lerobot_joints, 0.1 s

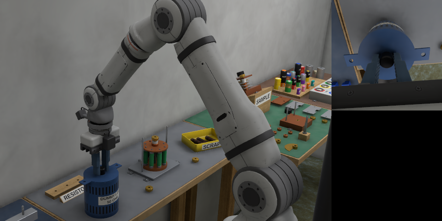R joints 17 36 103 0 41 -4, 572 -155 937, 0 0 -100, -21 -98 0, 23. Torso joints 541. Camera -109 852 1603, 40 -84 -37, -90 -44 4
{"j1.pos": 16.8, "j2.pos": 35.6, "j3.pos": 103.4, "j4.pos": -0.3, "j5.pos": 41.1, "j6.pos": -4.2, "grip.pos": 21, "t1.pos": 541.2}

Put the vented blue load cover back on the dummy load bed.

{"j1.pos": 16.7, "j2.pos": 35.1, "j3.pos": 103.4, "j4.pos": -0.3, "j5.pos": 41.7, "j6.pos": -4.2, "grip.pos": 0, "t1.pos": 541.3}
